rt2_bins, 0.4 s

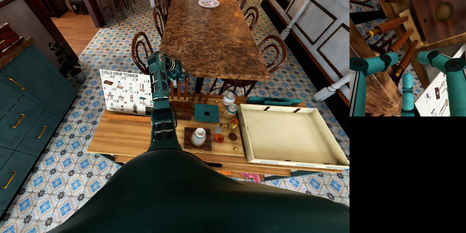R 682 -134 265, 25 -16 -96, -29 93 -23, 36, tips 0 -26 152, 23 13 152, -22 13 152. Base. Head -11 59. Camera 97 -13 824, 51 -10 -85, -19 -98 0

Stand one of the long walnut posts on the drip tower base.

0 168 139 136 126 122 127 192 128 128 128 128 128 128 128 128 128 128 128 128 128 128
